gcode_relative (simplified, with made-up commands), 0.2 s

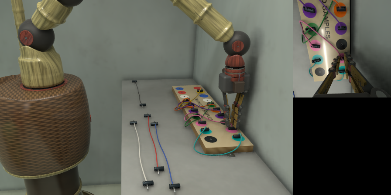R 639 -423 57, 5 -3 -100, 96 -29 6, 14. Base. Camera 56 -1056 475, 35 86 -37, 93 -37 0

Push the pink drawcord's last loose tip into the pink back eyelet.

G91 G1 X-0.1 Y-0.7 Z0.1 A0.0 B0.0 C0.0 S7.1
